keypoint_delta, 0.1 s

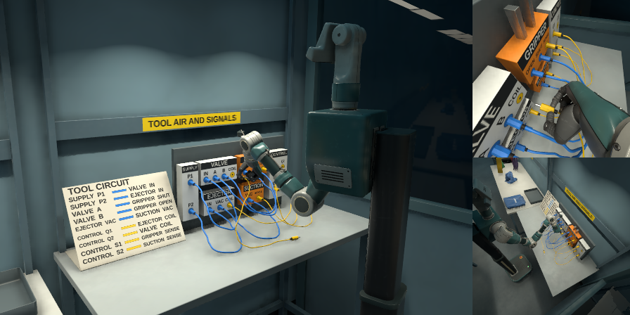R 28 440 1611, -54 82 20, 74 34 58, 1, tips 18 35 106, 18 57 107, 7 45 63, -10 43 56, -22 42 51. Base. Camera 661, 0 21 98, 100 -1 0

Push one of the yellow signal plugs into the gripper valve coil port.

R489504519502502504495498499t503519489i504482488m500500501r500500500l501499501 B500500500
